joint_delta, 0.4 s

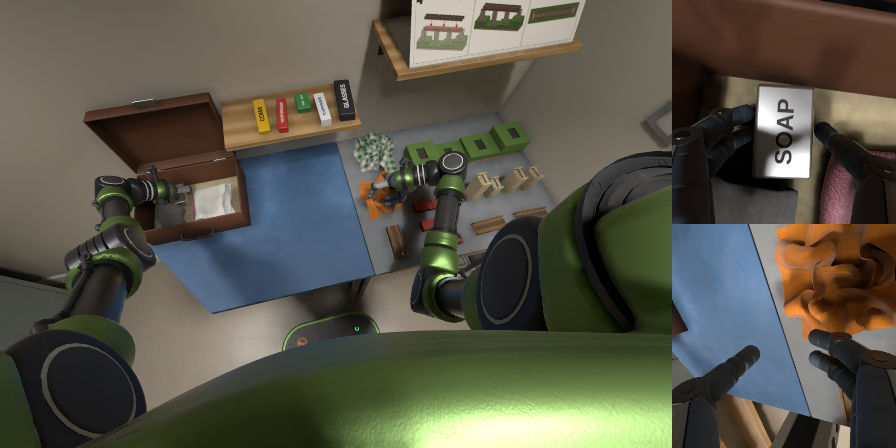R joints 29 5 90 70 -105 90, 489 -257 102, 13 48 -87, -22 -84 -50, 46, tips 0 -32 145, 12 31 147, -12 31 147. L joints 26 43 26 49 -75 40, 707 412 29, 42 0 -91, 3 -100 2, 57, tips 0 38 145, 12 -36 147, -12 -37 146. Torso joints 696. Base. Camera 93 -14 879, 40 -10 -91, -24 -97 0

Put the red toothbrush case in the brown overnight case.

R500500500500500500501t500501500i500499500m500500500 L500436703480407605501t500500500i500500500m500499500 B500500500
